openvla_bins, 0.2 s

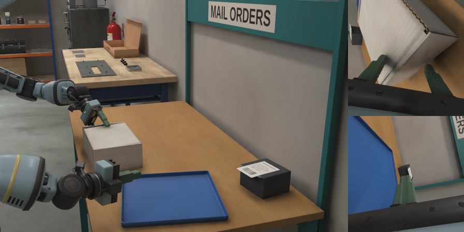R -108 165 1131, 74 -11 66, 11 -95 -28, 0. L -293 60 1653, 57 76 -30, -46 60 65, 81. Base. Camera 1421, -1 -95 -30

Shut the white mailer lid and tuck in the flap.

128 128 128 128 128 128 81 128 105 120 128 128 128 185 128 128 128
